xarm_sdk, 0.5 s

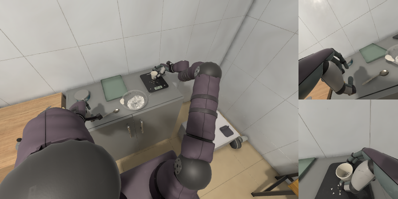R 749 -378 47, 18 72 -67, 97 -24 0, 41, tips 15 12 139, 24 68 141, 6 68 140, -9 32 67, -22 32 60. L 500 108 139, 38 -13 -92, -92 -11 -37, 13, tips 16 -21 122, 16 -63 122, 7 -35 80, -9 -33 70, -22 -32 62. Camera 43 -32 693, 58 -25 -77, -39 -92 0
right.set_servo_cartesian([749.5, -378.2, 46.8, 179.8, -48.1, 76.5])
right.set_gripper_position(306)
right.move_thumb(15.0, 11.9, 139.2)
right.move_index(23.8, 68.3, 140.5)
right.move_middle(6.2, 67.7, 140.0)
right.move_ring(-8.9, 32.3, 67.1)
right.move_little(-22.2, 31.8, 59.9)
left.set_servo_cartesian([500.2, 108.4, 139.0, -158.2, -9.4, -87.2])
left.set_gripper_position(95)
left.move_thumb(16.1, -21.0, 121.6)
left.move_index(16.0, -62.8, 122.4)
left.move_middle(6.8, -34.7, 79.9)
left.move_ring(-8.7, -32.5, 70.4)
left.move_little(-22.4, -31.6, 62.2)

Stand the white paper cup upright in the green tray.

right.set_servo_cartesian([749.8, -374.1, 61.2, 179.9, -48.1, 75.4])
right.set_gripper_position(289)
right.move_thumb(14.7, 12.9, 139.0)
right.move_index(23.7, 67.7, 140.5)
right.move_middle(6.2, 67.5, 140.6)
right.move_little(-22.2, 31.8, 59.8)
left.set_servo_cartesian([499.6, 108.3, 138.9, -158.1, -9.6, -87.4])
left.set_gripper_position(96)
left.move_thumb(16.1, -21.1, 121.7)
left.move_middle(6.9, -34.7, 79.3)
left.move_ring(-8.7, -32.7, 69.8)
left.move_little(-22.4, -31.2, 62.4)
